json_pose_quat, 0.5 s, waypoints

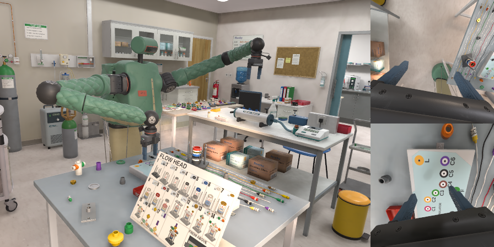R 603 -296 118, 0 0 -100, -24 97 0, 76. L 742 432 547, 0 0 -100, 0 -100 0, 110. Base. Camera 1728 -1133 642, -70 68 -23, 69 72 5
{"right": {"position": [0.603, -0.296, 0.118], "rotation": [0.001, -0.123, 0.992, 0.002], "gripper": 0.076}, "left": {"position": [0.742, 0.432, 0.547], "rotation": [0.000, 1.000, 0.000, -0.001], "gripper": 0.110}, "base": [0.000, 0.000, 0.000]}

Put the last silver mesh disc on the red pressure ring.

{"right": {"position": [0.575, -0.473, 0.076], "rotation": [0.000, -0.067, 0.998, 0.001]}, "left": {"position": [0.742, 0.430, 0.548]}}
